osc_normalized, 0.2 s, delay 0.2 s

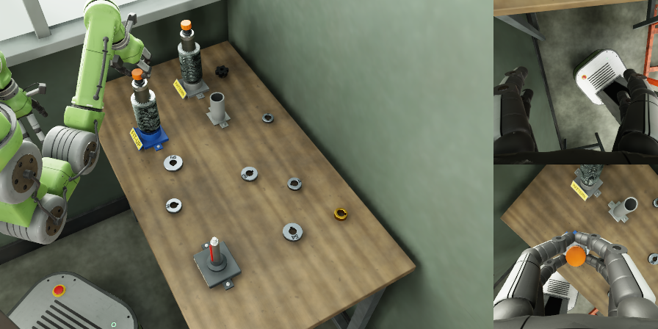R 592 -66 1047, 38 10 -92, 25 -97 0, 0, tips 19 -7 146, 18 6 146, -18 21 146, -18 -21 146. L 362 141 899, 8 -21 -97, -64 -76 11, 126, tips 18 74 147, 18 -74 147, -18 -74 147, -18 74 147. Camera -156 -838 1934, 54 31 -79, 50 -87 0

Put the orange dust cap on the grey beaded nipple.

[0.000, 0.000, 0.000, 0.000, 0.000, 0.000, 0.90, 0.000, -0.069, 0.012, 0.000, 0.077, 0.013, 0.000, 0.028, 0.006, 0.000, -0.027, 0.006, 0.000, 0.000, 0.000, 0.000, 0.000, 0.000, -1.00, 0.000, 0.000, 0.000, 0.000, 0.000, 0.000, 0.000, 0.000, 0.000, 0.000, 0.000, 0.000]
